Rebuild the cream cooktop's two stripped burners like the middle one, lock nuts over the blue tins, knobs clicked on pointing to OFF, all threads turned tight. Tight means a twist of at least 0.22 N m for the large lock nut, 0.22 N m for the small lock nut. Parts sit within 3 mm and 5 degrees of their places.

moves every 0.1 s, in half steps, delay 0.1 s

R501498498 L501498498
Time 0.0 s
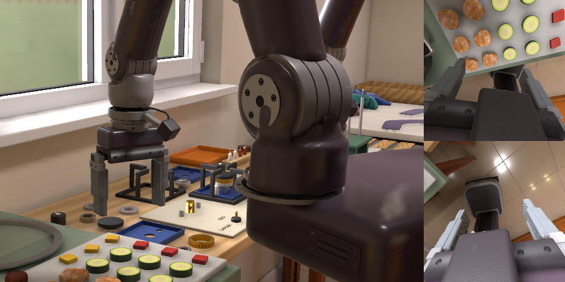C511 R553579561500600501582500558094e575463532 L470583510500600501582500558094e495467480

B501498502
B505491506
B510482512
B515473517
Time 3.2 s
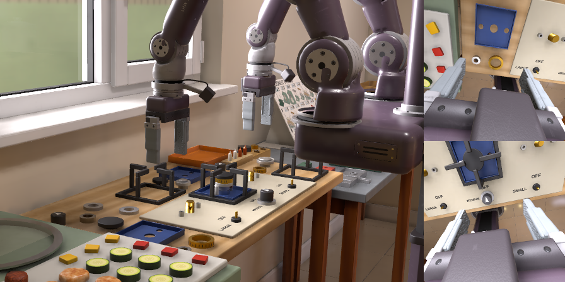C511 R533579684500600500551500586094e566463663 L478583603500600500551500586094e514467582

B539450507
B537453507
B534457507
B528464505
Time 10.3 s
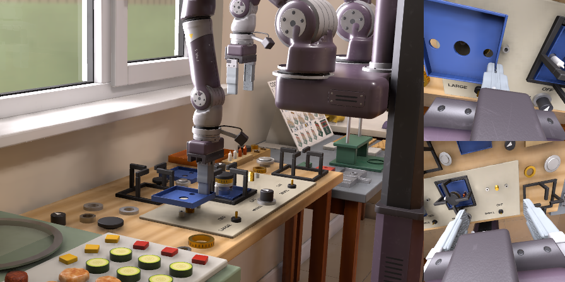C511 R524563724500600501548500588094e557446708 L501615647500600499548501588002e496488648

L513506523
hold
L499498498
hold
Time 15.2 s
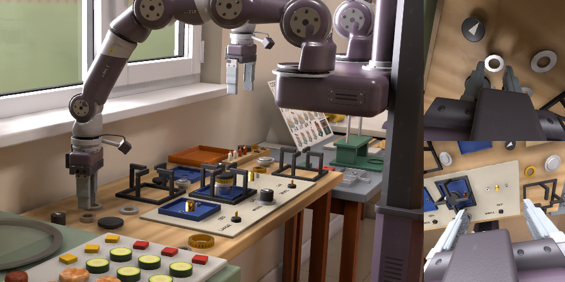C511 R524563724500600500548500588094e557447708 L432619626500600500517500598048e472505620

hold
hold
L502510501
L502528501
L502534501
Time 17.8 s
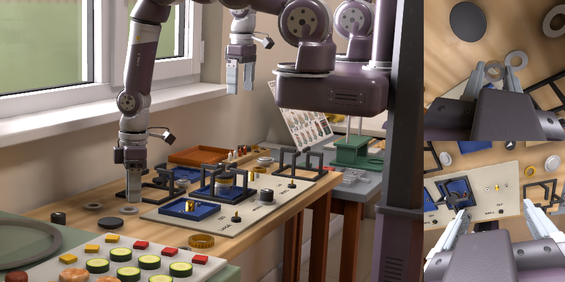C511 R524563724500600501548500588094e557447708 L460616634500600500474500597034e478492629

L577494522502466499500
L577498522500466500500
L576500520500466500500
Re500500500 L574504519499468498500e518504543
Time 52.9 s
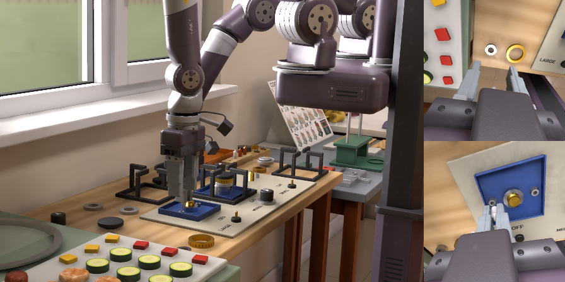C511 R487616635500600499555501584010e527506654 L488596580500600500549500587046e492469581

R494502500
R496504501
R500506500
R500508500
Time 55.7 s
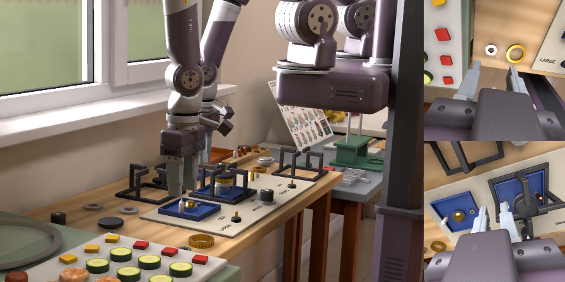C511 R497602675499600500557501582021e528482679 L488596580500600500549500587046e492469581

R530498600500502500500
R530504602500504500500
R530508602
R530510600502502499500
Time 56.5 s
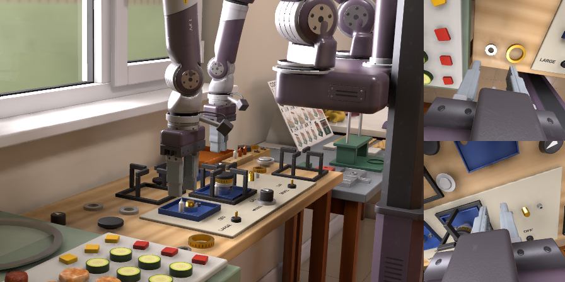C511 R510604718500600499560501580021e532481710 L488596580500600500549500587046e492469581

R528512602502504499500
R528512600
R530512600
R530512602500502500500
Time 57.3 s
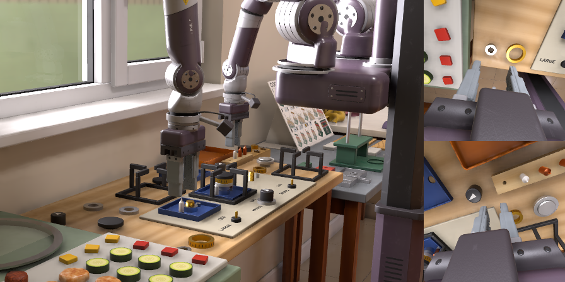C511 R522609760500600499562501579021e544490739 L488596580500600500549500587046e492469581

R526512594502504499500
R523510581
R517506555
R509502526
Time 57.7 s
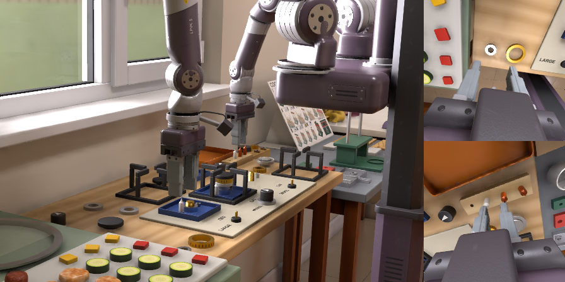C511 R528612780500600499563501577021e551497749 L488596580500600500549500587046e492469581

hold
hold
hold
hold
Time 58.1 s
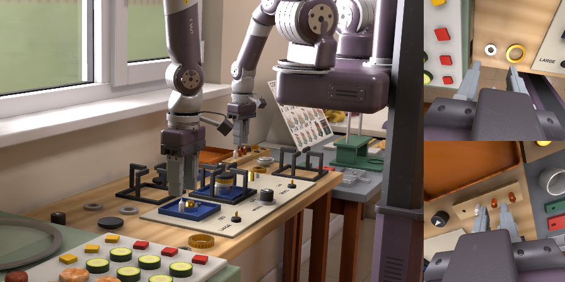C511 R529612783500600500563500577021e552498750 L488596580500600500549500587046e492469581

hold
R500498500
hold
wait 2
R502518499
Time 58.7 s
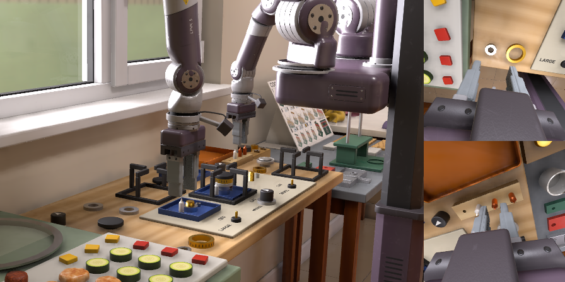C511 R529612783500600500563500577021e552498750 L488596580500600500549500587046e492469581

R504536499
R504542499
R502536499
R502520499
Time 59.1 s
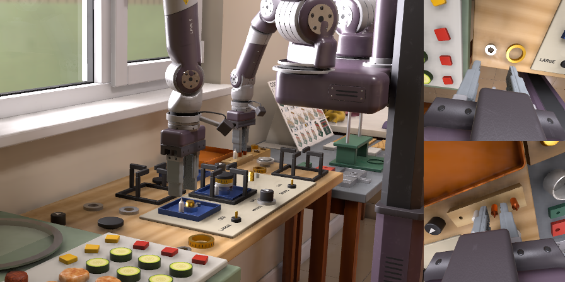C511 R529619783500600500563500577021e551504751 L488596580500600500549500587046e492469581

hold
R501498498
hold
hold
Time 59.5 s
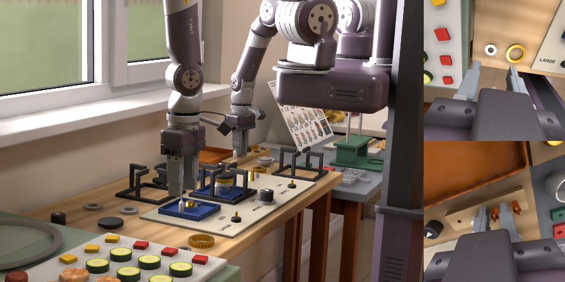C511 R529621783500600500563500577021e551506751 L488596580500600500549500587046e492469581

hold
R502498499500500500479
hold
hold
hold
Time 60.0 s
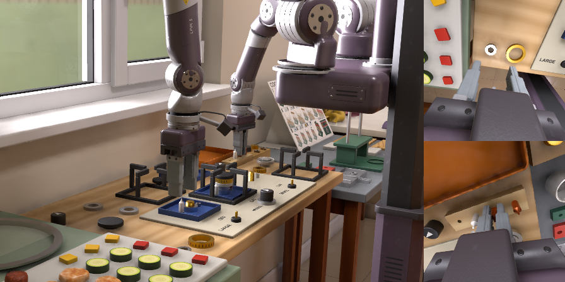C511 R529621783500600500563500577011e551506751 L488596580500600500549500587046e492469581

R502486499
R501460498
R497440482
R492430457
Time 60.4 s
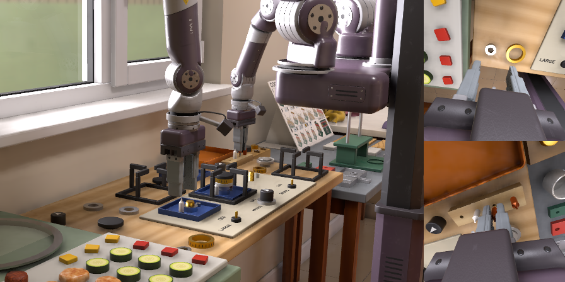C511 R529616783500600501563500577011e551503751 L488596580500600500549500587046e492469581

R485440431
R480460412
R478478400
R477486396
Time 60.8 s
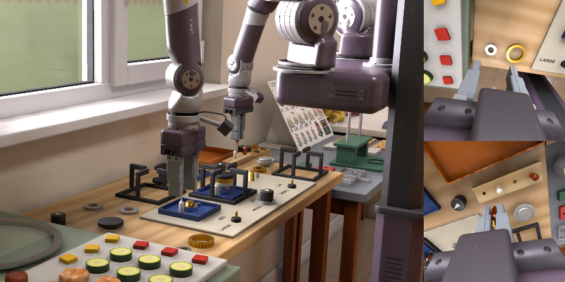C511 R525605767500600501563499577011e548488743 L488596580500600500549500587046e492469581

R477488396
R477490396
R477490394
R477488394
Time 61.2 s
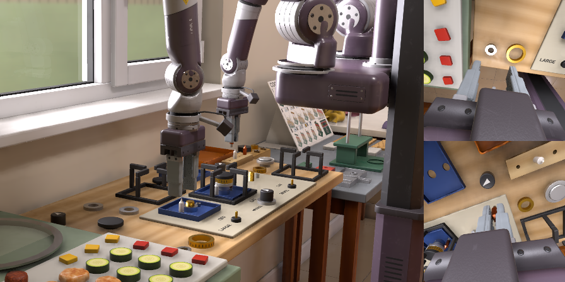C511 R519603745500600501563499577011e541482730 L488596580500600500549500587046e492469581

R477488394
R477490396
R477490396
R477488396
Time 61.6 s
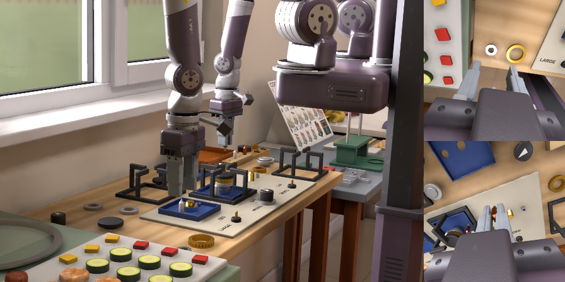C511 R513601723500600501563499577011e535478715 L488596580500600500549500587046e492469581

R475488397
R477490394
R477490394
R475490397
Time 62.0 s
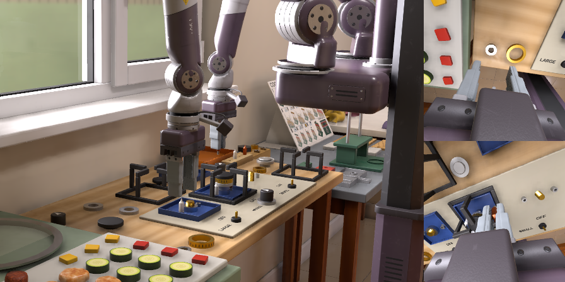C511 R507599700500600501563499577011e531476699 L488596580500600500549500587046e492469581

R475496397
R477506394
R477516396
R475522397498500501500
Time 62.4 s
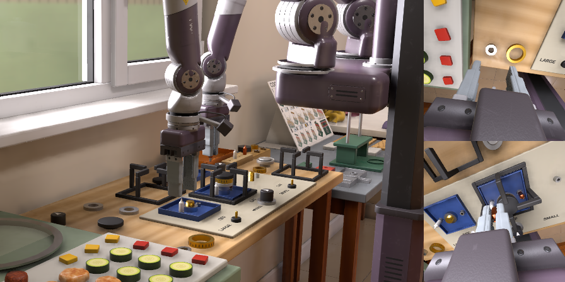C511 R502599678500600501563500577011e530478682 L488596580500600500549500587046e492469581

R478536405
R481556416
R485566431
R489562445
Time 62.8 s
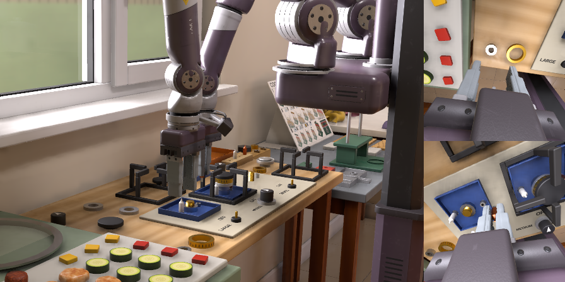C511 R497609659501600501563499577011e528488669 L488596580500600500549500587046e492469581

R494546462
R499520482
R501504496
hold
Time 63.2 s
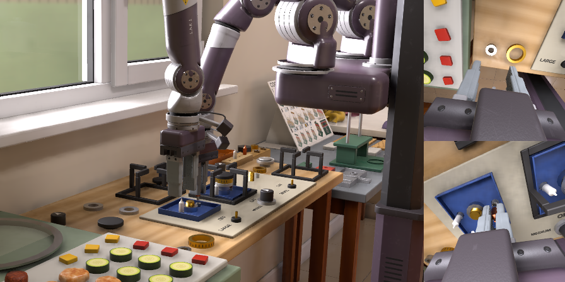C511 R495616652500600500563500577011e527498663 L488596580500600500549500587046e492469581

hold
R502502501
R504508501
R504514501
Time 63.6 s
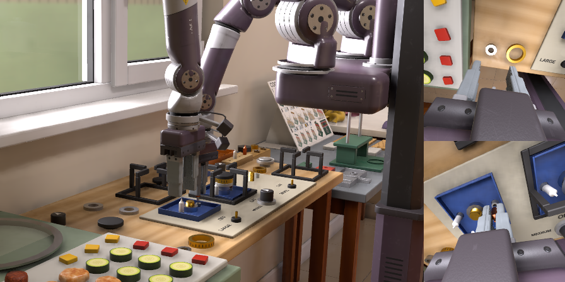C511 R495617652500600500563500577011e527499663 L488596580500600500549500587046e492469581

R502516501
R502516501
R500512500
R502506501
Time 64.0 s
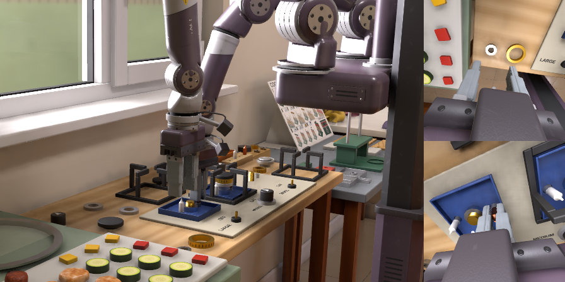C511 R495621652500600500563500577011e526502663 L488596580500600500549500587046e492469581

hold
R502500501
hold
R502500501500500500510
hold
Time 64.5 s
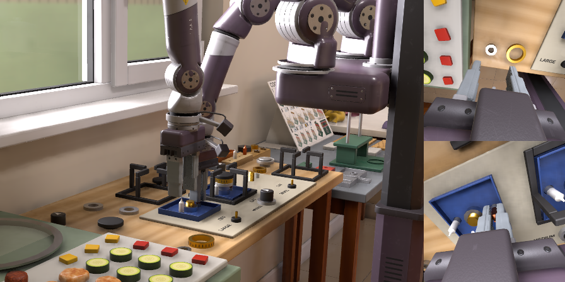C511 R495621652500600500563500577011e526503663 L488596580500600500549500587046e492469581

hold
hold
R502494499
R502474501
R505452503
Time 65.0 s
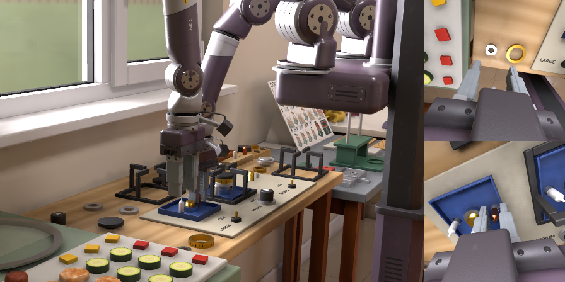C511 R495621652500600500563500577021e526503663 L488596580500600500549500587046e492469581

R509438516500502500500
R515432531
R525434551500504500500
R531444568502506499500
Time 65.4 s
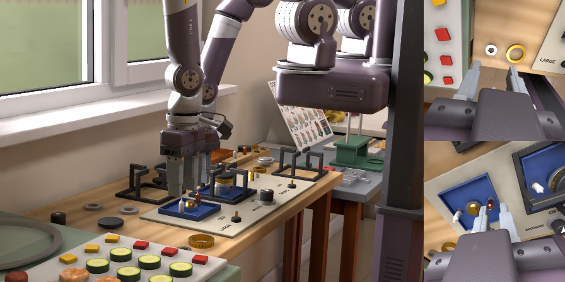C511 R496609655499600500564501577021e528490666 L488596580500600500549500587046e492469581

R538466583501508498500
R542486592501508498500
R543496596500508500500
R544500598500508500500
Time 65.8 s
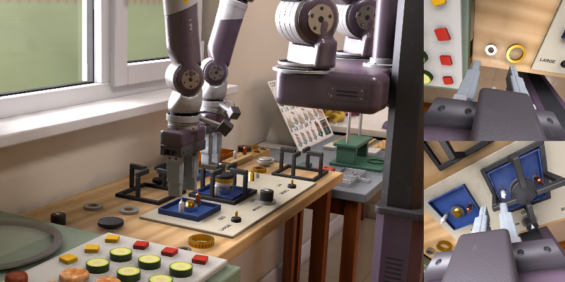C511 R504601672500600500568501573021e530480677 L488596580500600500549500587046e492469581

R546500597502510499500
R546502597502510499500
R544506598502508499500
R544512598502508499500
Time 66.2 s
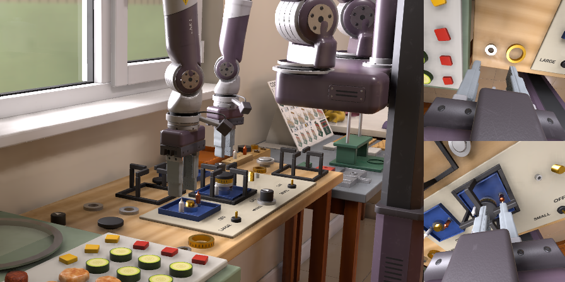C511 R512601690499600499572501569021e532477692 L488596580500600500549500587046e492469581

R543516596501508498500
R543518596499508498500
R543518596500508500500
R543518596501508502500
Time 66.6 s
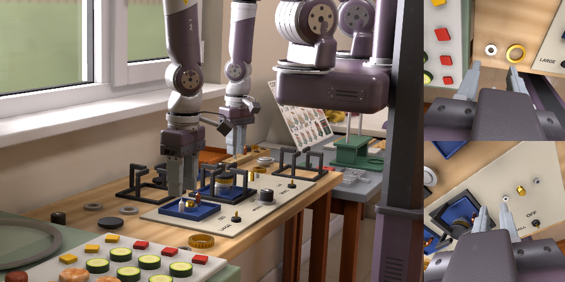C511 R522605713500600500576500564021e534479709 L488596580500600500549500587046e492469581

R543518596500508500500e537522581
R543520596500510500500e542524577 Le503500503
R541518596500510500500e544522575
R541518596500508500500
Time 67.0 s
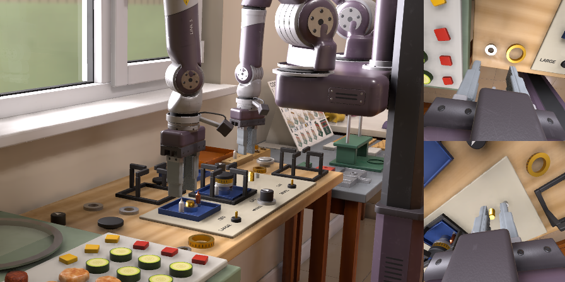C511 R531609733500600500580500559021e541484726 L488596580500600500549500587046e492469581

R543520596500508500500
R543520596502508501500
R543520596502508499500
R543518594502508499500
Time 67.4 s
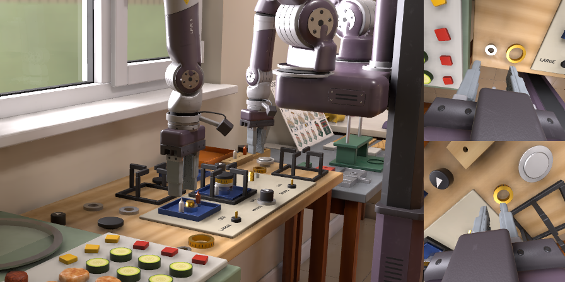C511 R540613754499600499584501555021e551489741 L488596580500600500549500587046e492469581

R538516583502508499500
R531512566502506499500
R519508538
R508502512
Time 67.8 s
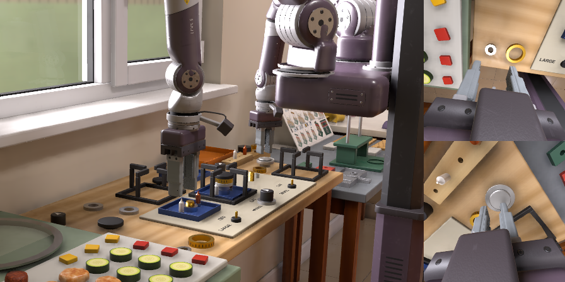C511 R548617771500600499587501550021e560494751 L488596580500600500549500587046e492469581

hold
hold
R502500499500500500540
R502500501500500500540
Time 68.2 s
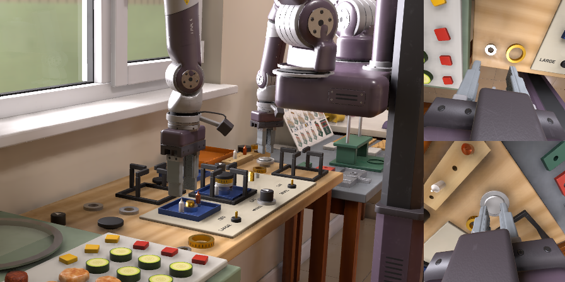C511 R549617773500600500587500550021e560495751 L488596580500600500549500587046e492469581

R502500501500500500528
R502498499
hold
hold
